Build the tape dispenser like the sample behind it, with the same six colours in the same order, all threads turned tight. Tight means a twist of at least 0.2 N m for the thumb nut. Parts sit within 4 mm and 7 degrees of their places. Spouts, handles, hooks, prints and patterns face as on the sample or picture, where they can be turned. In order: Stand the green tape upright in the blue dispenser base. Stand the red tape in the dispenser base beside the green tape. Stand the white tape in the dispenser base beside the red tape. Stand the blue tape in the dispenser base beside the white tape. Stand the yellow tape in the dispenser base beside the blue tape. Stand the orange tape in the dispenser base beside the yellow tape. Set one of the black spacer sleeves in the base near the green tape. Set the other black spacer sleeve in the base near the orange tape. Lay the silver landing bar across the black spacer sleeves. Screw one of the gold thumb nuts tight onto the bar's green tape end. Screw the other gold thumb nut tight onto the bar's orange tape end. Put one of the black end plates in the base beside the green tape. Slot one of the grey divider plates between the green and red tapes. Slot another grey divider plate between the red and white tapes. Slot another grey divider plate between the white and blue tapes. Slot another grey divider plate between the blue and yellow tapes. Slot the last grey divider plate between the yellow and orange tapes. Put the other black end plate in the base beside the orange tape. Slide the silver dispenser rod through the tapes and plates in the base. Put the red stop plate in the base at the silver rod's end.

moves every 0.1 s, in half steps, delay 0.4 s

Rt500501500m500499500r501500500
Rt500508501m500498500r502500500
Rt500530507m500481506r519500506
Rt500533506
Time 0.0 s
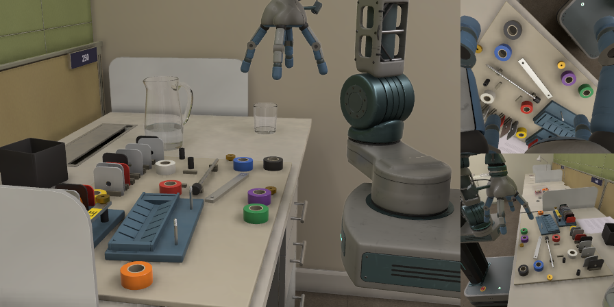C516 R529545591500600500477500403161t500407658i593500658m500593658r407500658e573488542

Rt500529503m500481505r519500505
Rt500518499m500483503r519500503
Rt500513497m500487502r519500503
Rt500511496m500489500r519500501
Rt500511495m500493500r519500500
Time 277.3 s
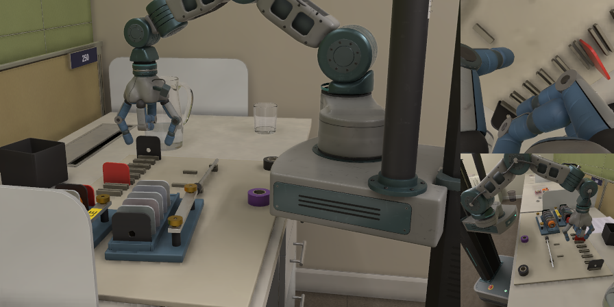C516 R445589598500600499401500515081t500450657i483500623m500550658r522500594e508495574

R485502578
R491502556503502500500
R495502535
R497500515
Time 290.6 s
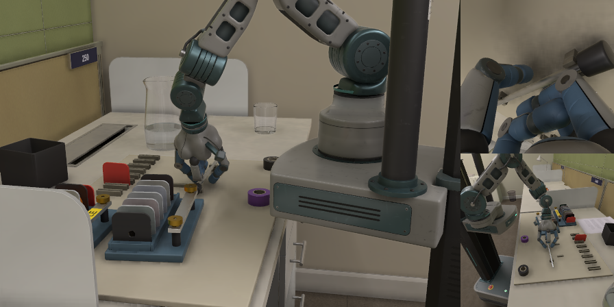C516 R481609578508590543402500518021t500480658i483500623m500520658r523500594e515492547

Rt500503499m500494498
Rt500504499m500493498
Rt500505498m500491497
Rt500505497m500491496
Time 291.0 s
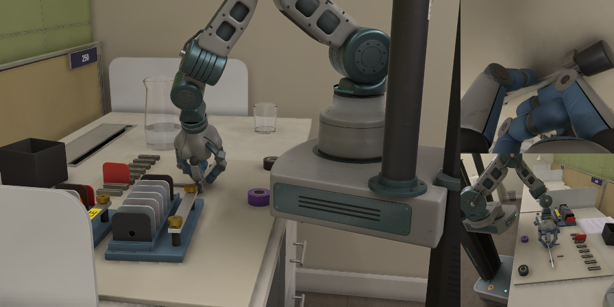C516 R481608578508590543402500518008t500487658i483500623m500514658r523500594e515492547

Rt500506496m500490494
hold
hold
R496468501498512504500
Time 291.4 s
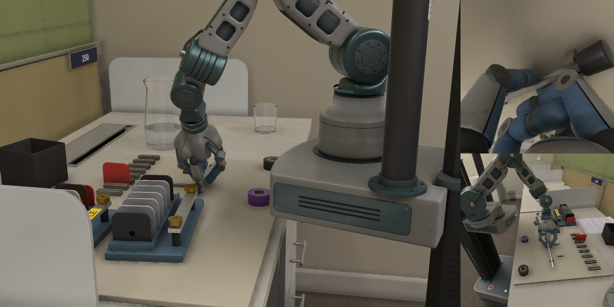C516 R481608578508590543402500518006t500488658i483500623m500512659r523500594e515492547

R494440502495526509500
R491440502493536513500
R490460503491542515500e526488517
R487470503491544515500
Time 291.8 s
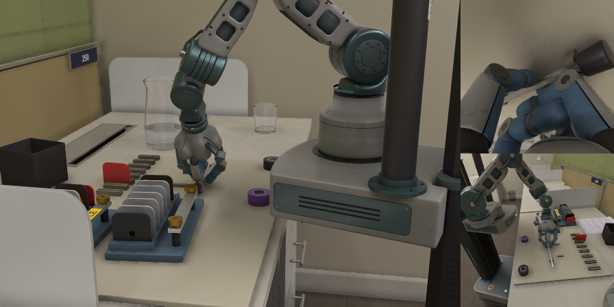C516 R481608578508590543402500519006t500488657i483500623m500512658r523500594e515492547

R490472503490544516500
R490472503490544516500
R492474503490544516500
R491472502490546516500
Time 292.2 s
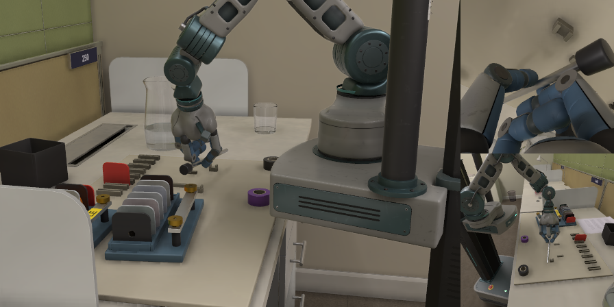C516 R479597578510593535411492545006t500488657i483500623m500512658r523500594e521486550

R490474503490546516500
R490478503490544513500
R490484503489546512500
R490490503490546510500
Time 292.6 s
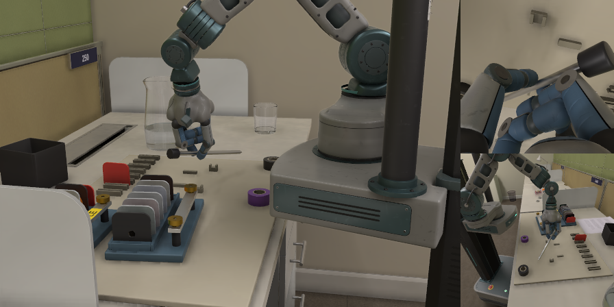C516 R477592578508596525432487572006t500488657i483500623m500512658r523500594e526484554

R490496503489546509500
R490498503488546507500e505514516
R491498505487546506500
R492498503488546504500
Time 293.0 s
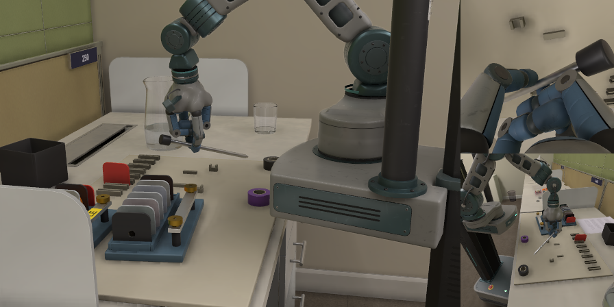C516 R474588579506599515461488591006t500488657i483500623m500512658r523500594e529483557

R490500503488548502500
R490500503490548500500
R490500503489546499500
R488498502488546497500
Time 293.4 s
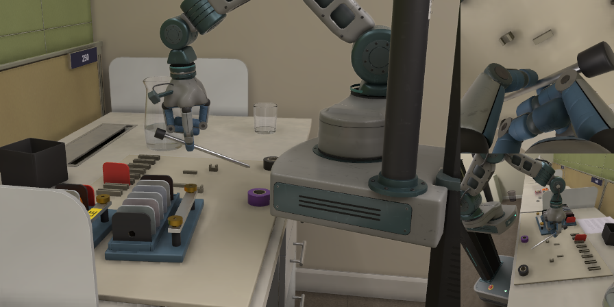C516 R473587579505600505495495600006t500488657i483500623m500512658r523500594e530485561

R490500503488548494500
R490500503488548494500
R491500502487546493500
R491500505487546493500
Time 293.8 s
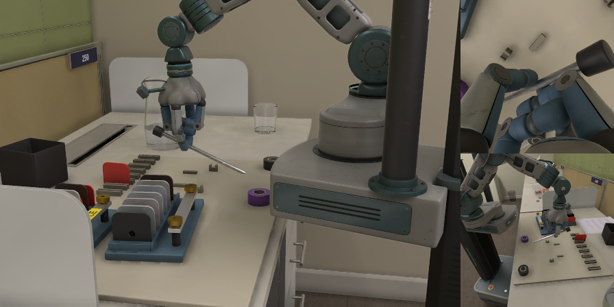C516 R470587579505600495529503596006t500488657i483500623m500512658r523500594e528487565

R490498503488546492500e487516528
R491498502488546492500
R490500503488546494500
R491500505488546494500
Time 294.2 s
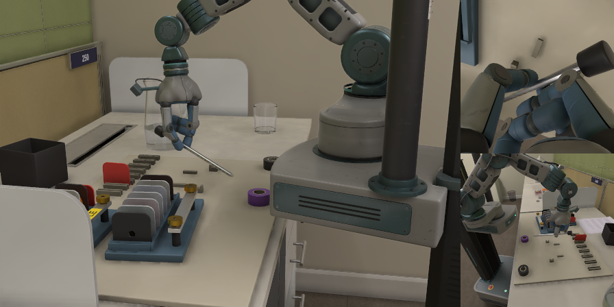C516 R468588580507598484560509580006t500488657i483500623m500512658r523500594e525490571

R491500502488548492500
R491500502488548492500
R490500503487546493500
R491500505487546493500
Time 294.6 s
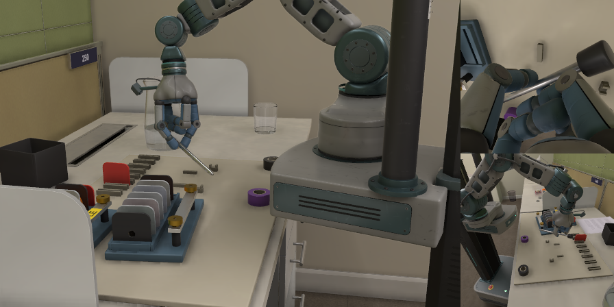C516 R466587580504596473586510550006t500488657i483500623m500512658r523500594e522492578

R492502503487546490500e485488520
R491508502487542487500e463470514
R490520500487536487500e443468509
R492546496493520491500e447492507
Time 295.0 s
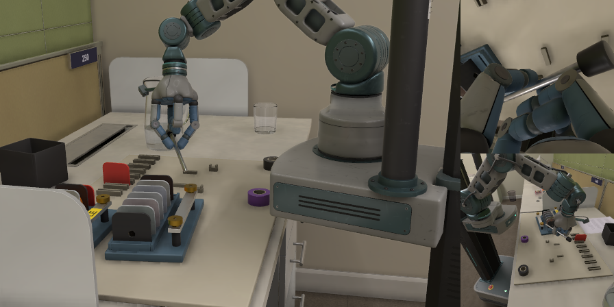C516 R464587580500593464597509522006t500488657i483500623m500512658r523500594e520492581

R499566496
R503558498
R502538499
R499516498
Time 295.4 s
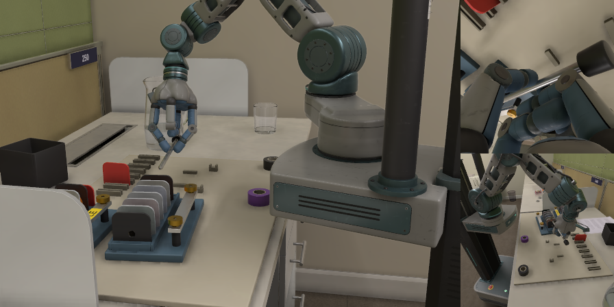C516 R462591580496590456600501493006t500488657i483500623m500512658r523500594e513487585

hold
R501498502501502502500
hold
hold
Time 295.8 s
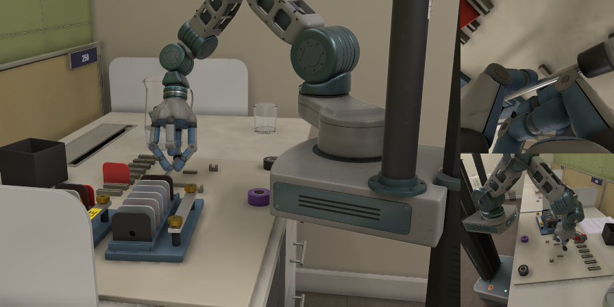C516 R462602580497590456600500492006t500488657i483500623m500512658r523500594e507492587

hold
R499500496
R498498491500498500500
R497498487
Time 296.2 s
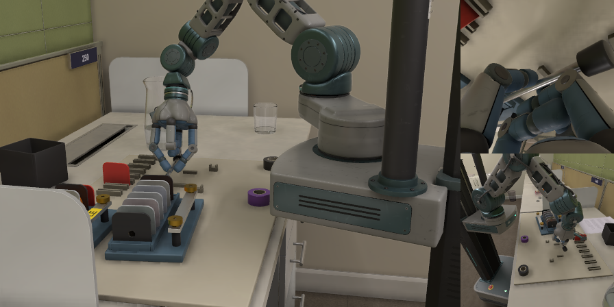C516 R462602580496590457600500492006t500488657i483500623m500512658r523500594e507491587

R497498487
R498498488
R500498490
R498500488
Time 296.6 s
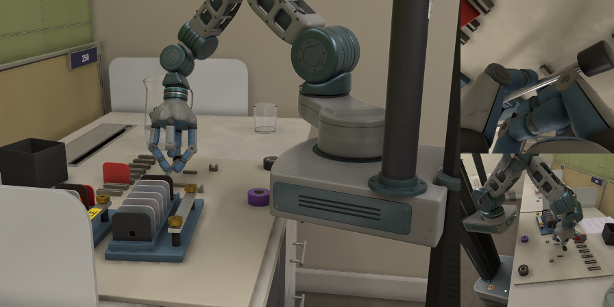C516 R462602579496590457600500492006t500488657i483500623m500512658r523500594e507491586

R498500488
R498498488
R501498489
R500500487
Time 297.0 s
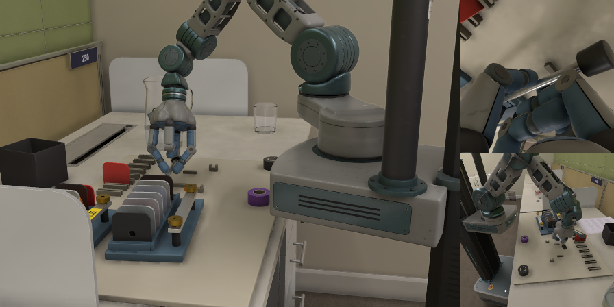C516 R461601576496590457600500492006t500488657i483500623m500512658r523500594e507491585

R498500488
R498498491
hold
hold
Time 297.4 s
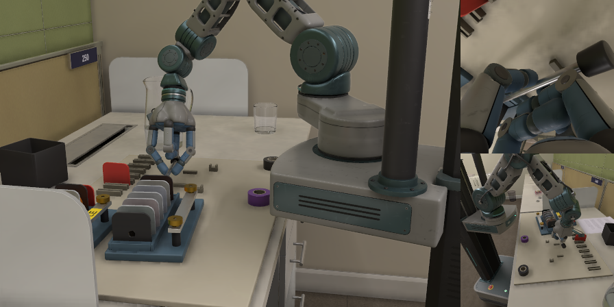C516 R461601573496590457600500492006t500488657i483500623m500512658r523500594e506490584

hold
R500500487
R499500473
R498500466499500498500
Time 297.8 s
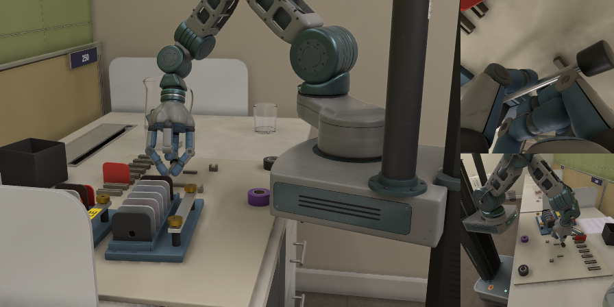C516 R461601572496590457600500492006t500488657i483500623m500512658r523500594e506489583

R498498468
R498498468
R498498468
R498500468
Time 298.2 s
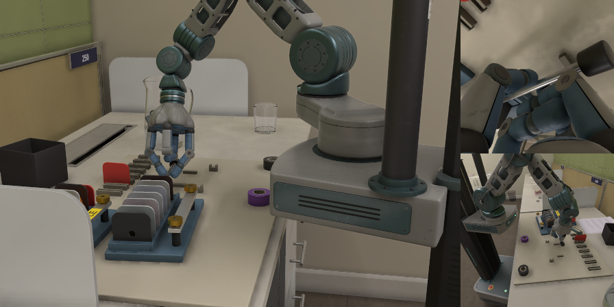C516 R461602568497590456600500492006t500488657i483500623m500512658r523500594e505489581

R496500470
R497498467
R497498467
R498500468
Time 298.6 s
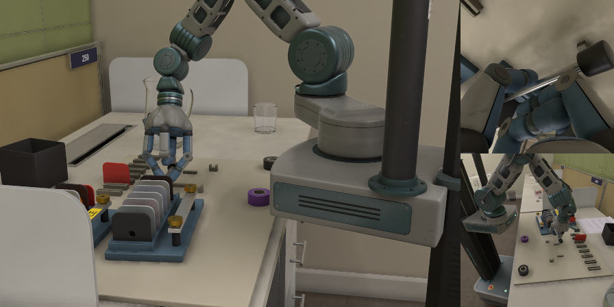C516 R460602562497590456600500492006t500488657i483500623m500512658r523500594e504487578

R496500470
R498498468
R498498468
R499498470
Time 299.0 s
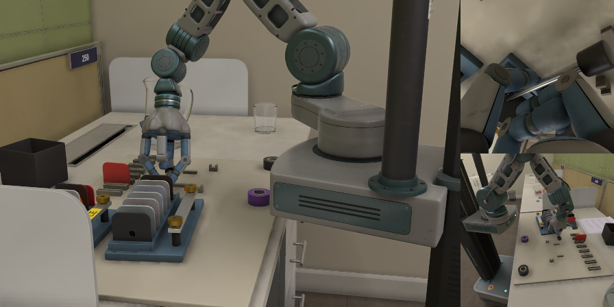C516 R460602555497590456600500492006t500488657i483500623m500512658r523500594e502486575

R499500470
R498500468
R496500470
R499498476
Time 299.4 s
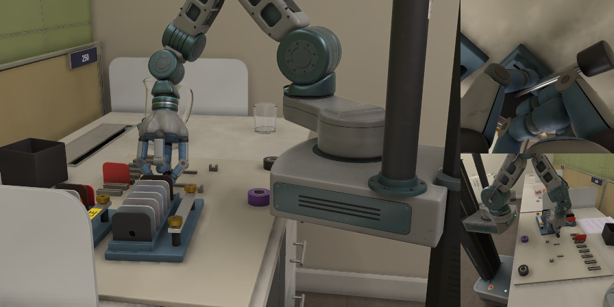C516 R459601548497590456600500492006t500488657i483500623m500512658r523500594e499484570

R499498483
R498498488
R499500493
hold
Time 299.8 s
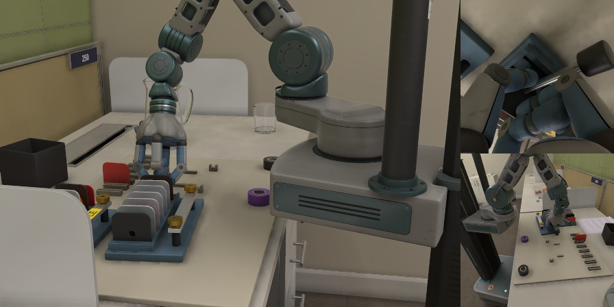C516 R459602542497590456600500492006t500488657i483500623m500512658r523500594e496482566

R502498499
hold
hold
R500500500
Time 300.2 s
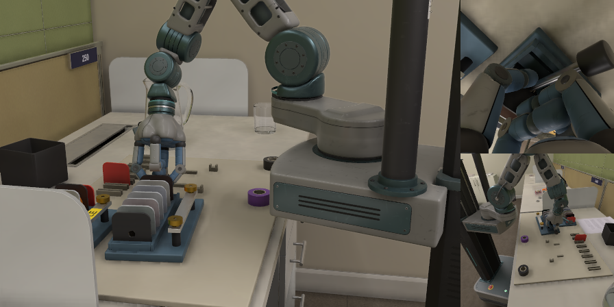C516 R458602539497590456600500492006t500488657i483500623m500512658r523500594e494481564

hold
Rt500492500m500507500
Rt500490498
Rt500490498m500507500
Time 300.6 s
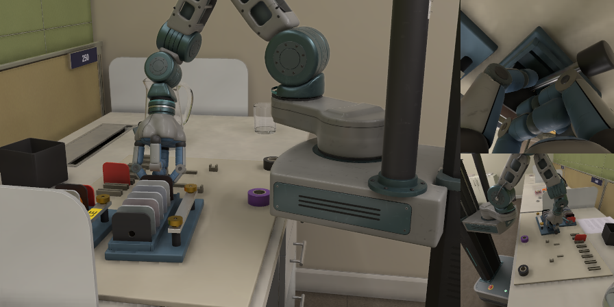C516 R459601539497590456600500492006t500488657i483500623m500512658r523500594e494481564

Rt500487499m500507500
Rt500491501m500507499
Rt500495502m500508500
Rt500500502m500507500
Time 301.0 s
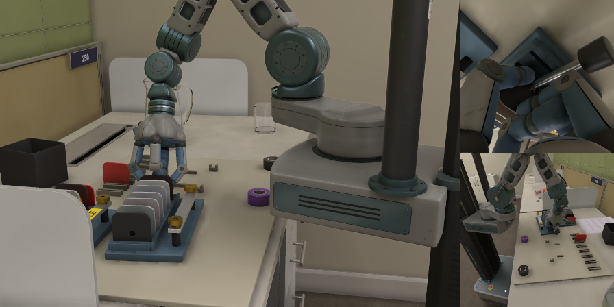C516 R458601539497590456600500492018t500480656i483500623m500517658r523500594e494481564

Rt500501501
Rm500502500
hold
hold
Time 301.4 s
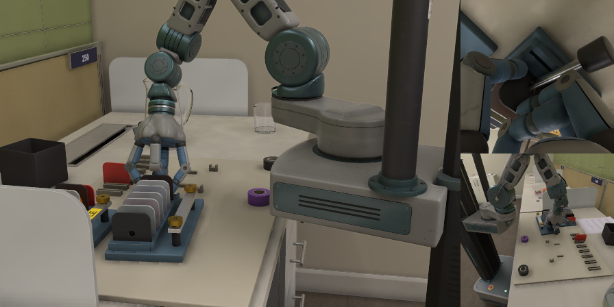C516 R458601539497590456600500492037t500471657i483500623m500526657r523500594e494481564

R502500534
R505500567
R506502585500502500500
R505502577
R504502556
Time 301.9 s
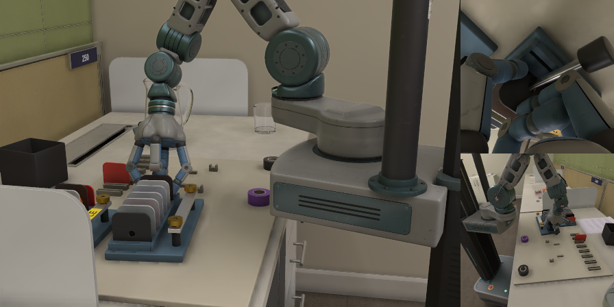C516 R459601540497590456600500493038t500471658i483500623m500528657r523500594e494481564

R502502534
R501500514
hold
R500500500
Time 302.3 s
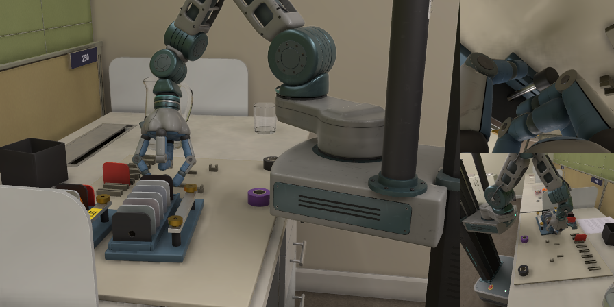C516 R460602556497590456600499492038t500471658i483500623m500528657r523500594e497483572

hold
hold
hold
Rt500511500m500493501
hold
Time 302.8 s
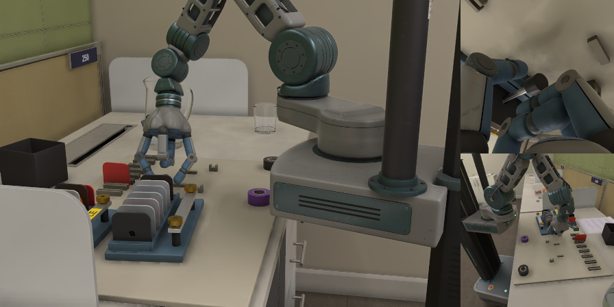C516 R460602559497590456600499492038t500471658i483500623m500528657r523500594e498484575

Rm500492500
Rm500494499
Rm500494499
Rt500503499m500491498
Rm500489497
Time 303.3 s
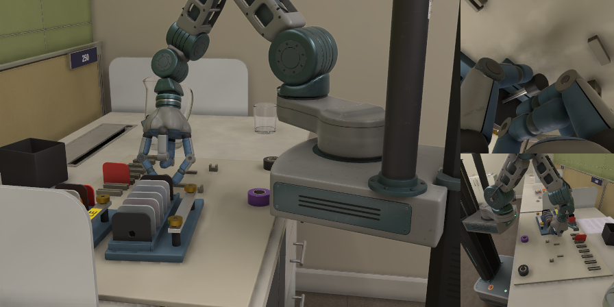C516 R460602559497590456600499492024t500481658i483500623m500523658r523500594e498484575

Rt500505498m500487496
Rt500507497m500487494
Rt500508496m500488494
hold
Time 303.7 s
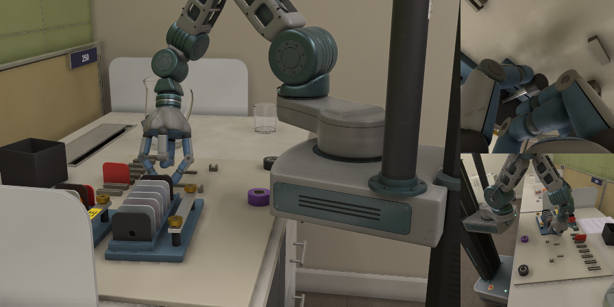C516 R460602559497590456600499492021t500481658i483500623m500520659r523500594e498484575

hold
R503498498
R505496493
R502496483
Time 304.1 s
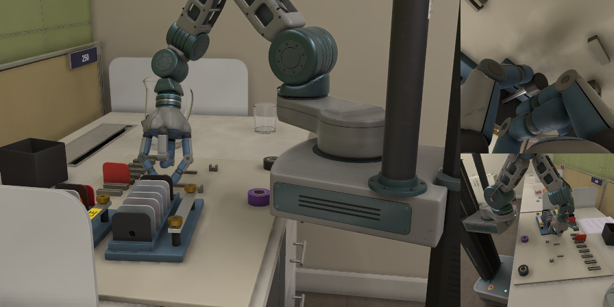C516 R460602559497590456600499492019t500481658i483500623m500519659r523500594e498484575

R500498474
R498498468
R498498468
R498500468
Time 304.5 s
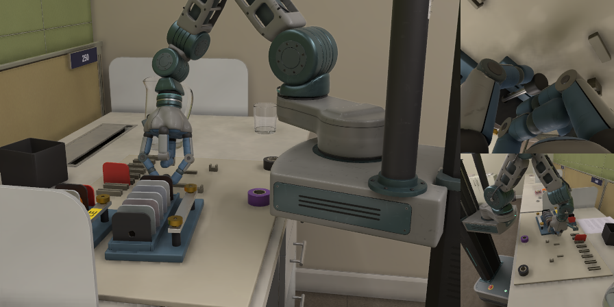C516 R460601558497590456600500491019t500481658i483500623m500519659r523500594e499484574

R498500468
R496500470
R498498471
R499498470
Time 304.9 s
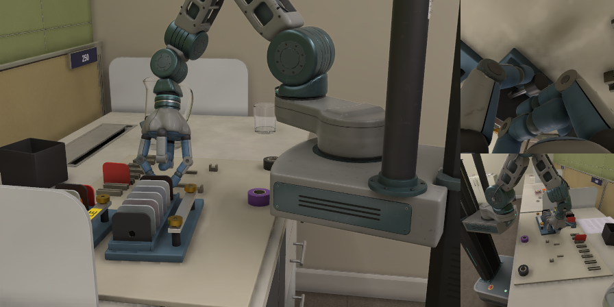C516 R460601552497590456600500492019t500481658i483500623m500519659r523500594e497482571

R499500470
R499500476498500501500
R498500484
R498498488
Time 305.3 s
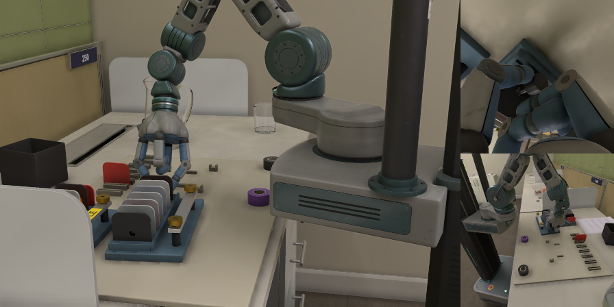C516 R459601545497590456600500492019t500481658i483500623m500519659r523500594e496481567

R498498491e493496488
R499500496
hold
hold
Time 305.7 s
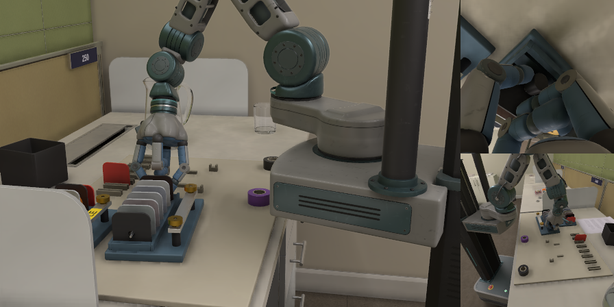C516 R459601541496590456600500492019t500481658i483500623m500519659r523500594e495481564

Rt500489500m500508500
Rt500489497m500507499
Rt500490497m500507499
Rt500486499m500507499
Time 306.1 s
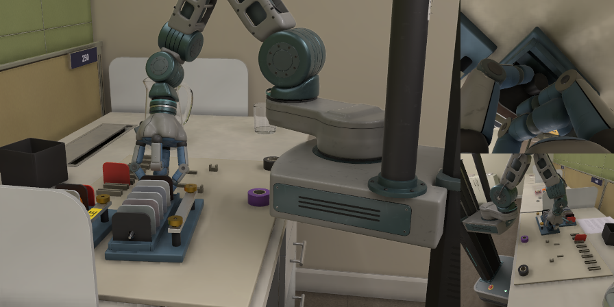C516 R459601540496590456600500492019t500481658i483500623m500519659r523500594e494480563

Rt500479501m500508499
Rt500483502m500509500
Rm500510500
Rm500511501
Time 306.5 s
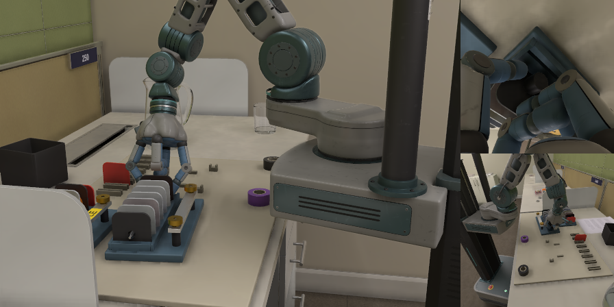C516 R459601540496590456600500492037t500470655i483500623m500525658r523500594e494480563

Rm500512500
Rm500512500
hold
hold
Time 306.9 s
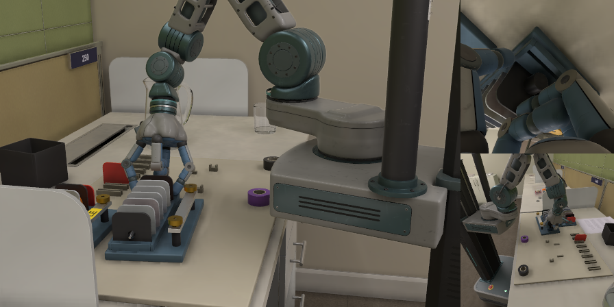C516 R459601540496590456600500492067t500451657i483500623m500536657r523500594e494480563

R501454502
R501414507501496502500
R492424516505476509500e543466474
R481462525508452517500
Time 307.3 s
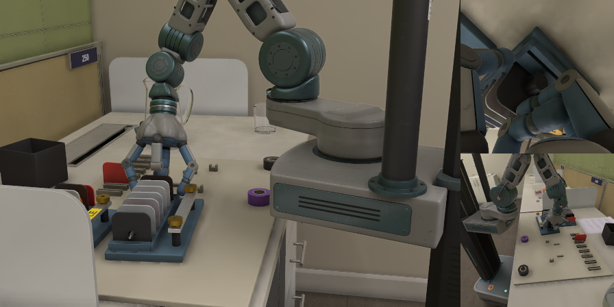C516 R459601540496590456600500492079t500451657i483500623m500549658r523500594e494480563

R471488531512438521500
R472496532511432524500
R475498533510430523500
R472500532512430521500
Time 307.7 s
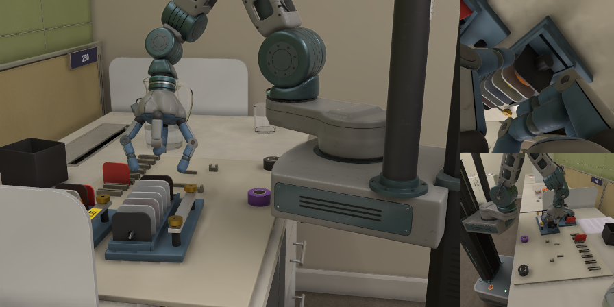C516 R458588542497590458600505503080t500450657i483500623m500550658r523500594e502474559

R472500532513430523500
R472500532511430524500
R472500532510430523500
R472500532511430520500
